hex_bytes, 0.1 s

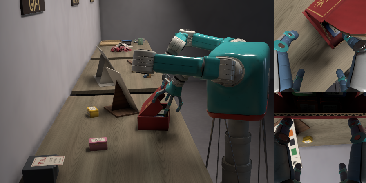R 79 427 1842, -54 84 5, -67 -39 -63, 126, tips 0 -72 123, 72 0 123, 0 73 123, -73 0 123. L 124 521 1687, -40 89 22, 10 -20 98, 109, tips 0 61 123, 61 0 124, 0 -61 124, -62 0 123. Base. Camera 665, -1 26 97, 100 3 0

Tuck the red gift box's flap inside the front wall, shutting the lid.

8087FB7FF80080080000080080080080080080080080080080080080086C7747E381C79E7D7218800800800800800800800800800800800800800800800
